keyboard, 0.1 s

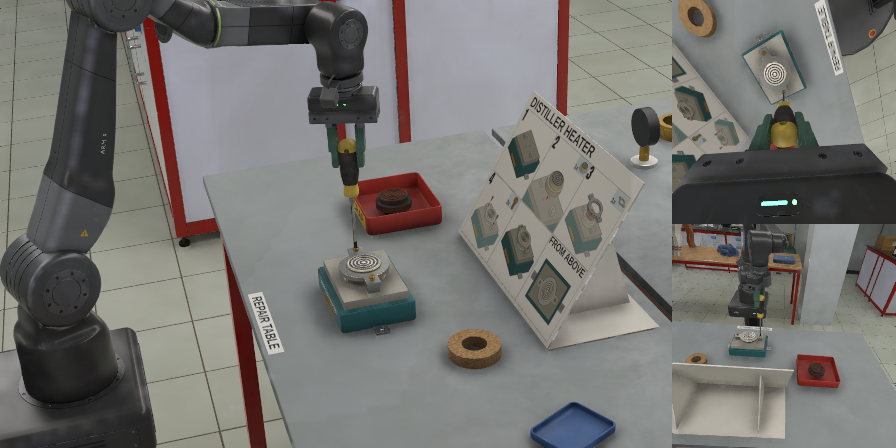R -35 756 1700, 1 100 1, -99 0 14, 31. Base. Camera 1007, -3 46 89, 100 7 0

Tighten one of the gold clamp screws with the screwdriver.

> a1 w1 e12 x31
